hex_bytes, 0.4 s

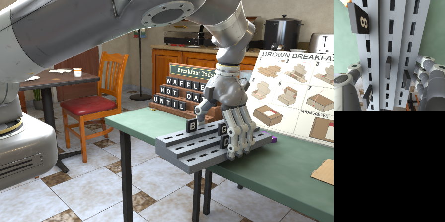R 144 286 692, -5 100 6, 59 8 -80, 130, tips 0 -78 176, 30 76 178, 0 76 179, -30 76 178. Base. Camera 340, 0 29 96, 100 -1 0

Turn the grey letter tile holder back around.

7FE7F58058007A547A3E5800800800800800800800800800800800800800800800
